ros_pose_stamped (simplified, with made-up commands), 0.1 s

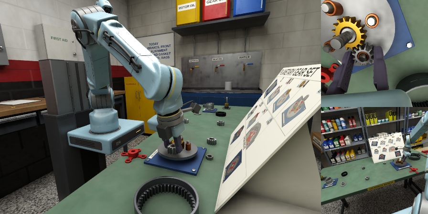R 555 -224 52, 9 28 -96, 95 -30 0, 33. Camera 698 -627 256, -42 88 -20, 90 42 -3
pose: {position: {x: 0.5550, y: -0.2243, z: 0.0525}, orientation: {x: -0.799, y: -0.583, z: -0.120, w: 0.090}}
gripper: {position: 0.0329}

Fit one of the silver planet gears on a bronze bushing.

pose: {position: {x: 0.5553, y: -0.2242, z: 0.0494}, orientation: {x: -0.799, y: -0.582, z: -0.120, w: 0.090}}
gripper: {position: 0.0000}
